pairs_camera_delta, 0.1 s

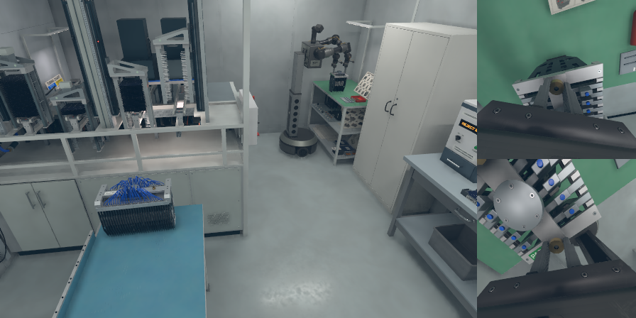R 1300 -1187 3905, 1 86 51, -30 49 -82, 27. L 1461 -1197 3920, 1 86 51, -36 48 -80, 25. Base. Camera 1252, -1 -86 -51

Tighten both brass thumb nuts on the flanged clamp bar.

R: position x=+0 y=+1 z=-1 rotation rx=+0.2 ry=+25.3 rz=+15.1 grip=-26 | L: position x=-1 y=+0 z=+0 rotation rx=+0.2 ry=+25.3 rz=+15.1 grip=-25 | base forward=+0 left=+0 turn_left=+0.0
